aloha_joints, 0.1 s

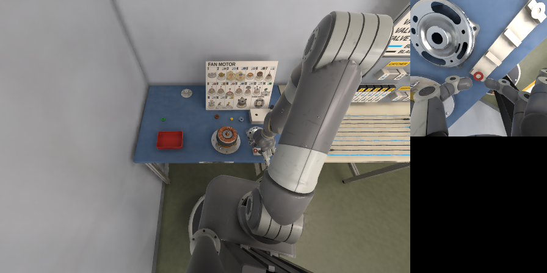R joints 1 37 -5 134 15 11 105, 421 -41 35, -1 0 -100, -67 -75 1, 24, tips 0 -25 158, 30 125 157, 0 22 160, -30 124 157. Torso joints 873. Base. Camera 4 170 873, 46 10 -88, 21 -98 0
[0.026, 0.647, -0.090, 2.340, 0.266, 0.199, 1.841, 0.16, 0.000, -0.025, 0.158, 0.030, 0.125, 0.157, 0.000, 0.022, 0.160, -0.030, 0.124, 0.157, 0.873, 0.000, 0.000, 0.000]

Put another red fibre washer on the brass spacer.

[0.045, 0.689, -0.068, 2.331, 0.287, 0.154, 1.841, 0.16, 0.000, -0.025, 0.158, 0.030, 0.125, 0.157, 0.000, 0.022, 0.160, -0.030, 0.124, 0.157, 0.873, 0.000, 0.000, 0.000]
